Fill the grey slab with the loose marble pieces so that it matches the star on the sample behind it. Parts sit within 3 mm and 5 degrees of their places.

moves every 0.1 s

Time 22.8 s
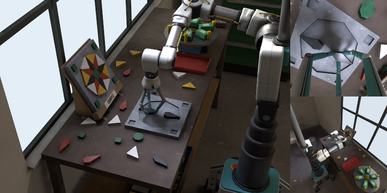C538 R502783593500600500405500533032t500478699i520511699m480511699e553682665

Ri491497497m509497497
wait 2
Rt500503499i495498499m504498499
Rt500499500i500499500m500499500
Ri501500500m499500500
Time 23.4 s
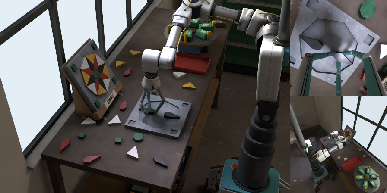C538 R502783593500600500405500533035t500477699i521512699m479512699e553682665

Rt500498500i501500500m499500500
Rt500498500i502501500m498501500
Rt500497500i502501500m498501500
Rt500497500
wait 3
R500493499500499500500t500496500i504502500m496502500
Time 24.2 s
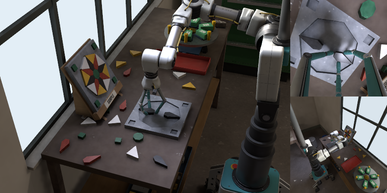C538 R502783593500600500405500533041t500473699i523513700m477513699e553682665

R499486499
R494480501500496500500
R488479503501492500500
R478481507500488500500
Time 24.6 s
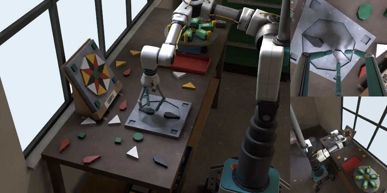C538 R500778593500600500404500529049t500469699i527515700m473515700e553681665

R468484510500483500500e496499490
R456489514500478500500
R448493517500474500500
R444498519501472500500
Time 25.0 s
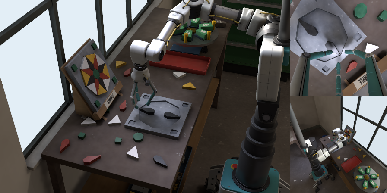C538 R490774597500600500401500512049t500469699i527515700m473515700e551681661

R445502519501472500500
R453506517501475500500
R463510513500480501500
R476514508500485501500
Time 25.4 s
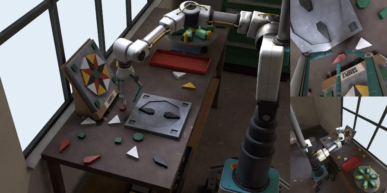C538 R472776603501600500402501481049t500469699i527515700m473515700e548688653

R487516504500489501500e496513487
R495512501
hold
hold
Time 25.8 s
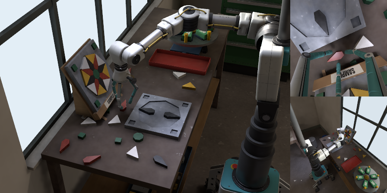C538 R469780604501600500404500472049t500469699i527515700m473515700e547691650

hold
hold
R500501499
R501503499
R501506499501499500500
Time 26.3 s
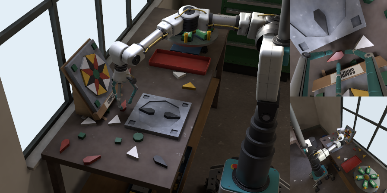C538 R469781604500600500404500471049t500469699i527515700m473515700e547691650

R501508499
R501511499
R501512499
R501511499
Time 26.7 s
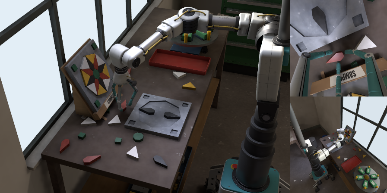C538 R469784604500600500404500471049t500469699i527515700m473515700e547693649

R501508499
R501505499
hold
hold
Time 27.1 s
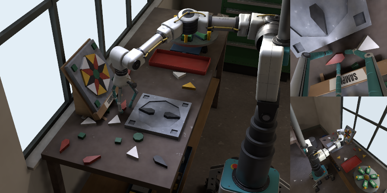C538 R469786604500600500404500471049t500469699i527515700m473515700e547695649

Rt500502500i497499500m503499500
Rt500504500i495498500m505498500
Rt500504500i495498500
Rt500504500i496497500m504497500
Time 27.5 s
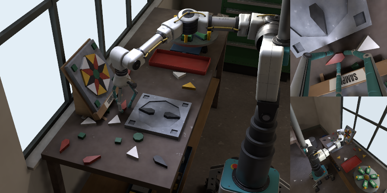C538 R469787604500600500404500471040t500473699i522513700m477514700e547695649

Rt500504500i496497500m504497500
Rt500504500i496497500m504497500
Rt500504501i499500500m500501500
Rt500500501i498499499m502499499
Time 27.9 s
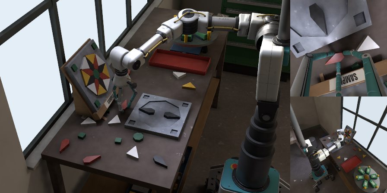C538 R469787604500600500404500471035t500477700i521511700m478512700e547695649

Rt500504499i492496498m508496498
Rt500506497i489494497m511493497
Ri490495497m510494497
hold
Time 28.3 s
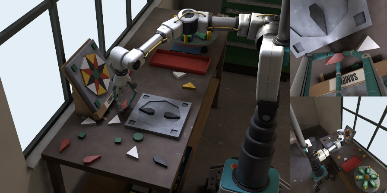C538 R469787604500600500404500471032t500477699i519511699m479511700e547695649

Ri492496497m510495497
hold
hold
R501492499
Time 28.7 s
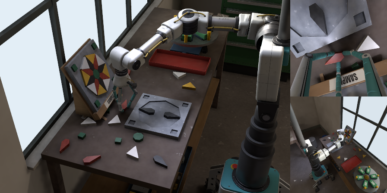C538 R469787604500600500404500471032t500477699i519511699m479511699e547695649

R501486499
R505478498500496500500
R511475497500492500500
R523476496500487500500e506481520
